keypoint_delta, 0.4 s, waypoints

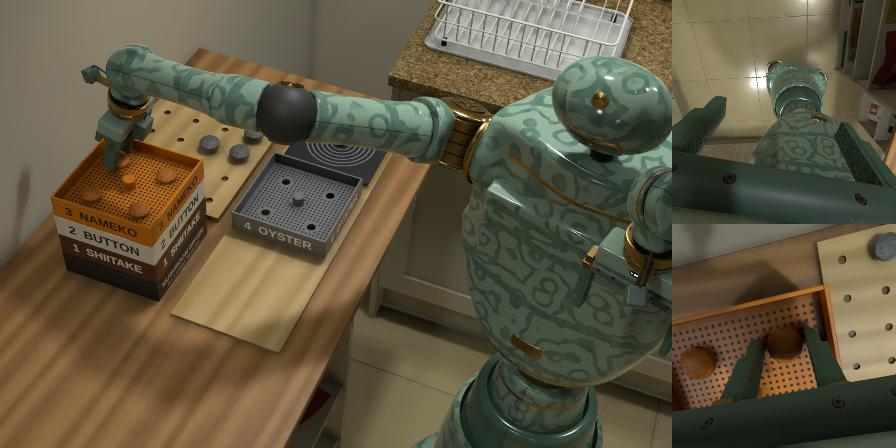R -333 1146 1298, -24 97 10, 37 0 93, 42. L 411 950 790, 0 100 0, -79 0 62, 110. Base. Camera 1327, 3 71 71, 100 -5 0

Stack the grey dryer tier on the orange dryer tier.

R524462504502501495506502503 L500500500 B500500500
